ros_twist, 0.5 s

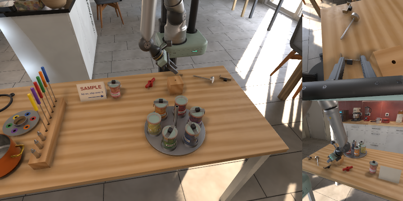R 352 -73 80, 12 70 -71, 98 -17 0, 37. Base. Camera 1168 -326 667, -71 10 -70, 15 99 -2

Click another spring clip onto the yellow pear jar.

twist: {linear: {x: -0.029, y: 0.000, z: -0.061}, angular: {x: 0.13, y: -0.04, z: -0.28}}
gripper: {position: 0.037}
cmd_vel: {linear: {x: 0.000, y: 0.000}, angular: {z: 0.000}}
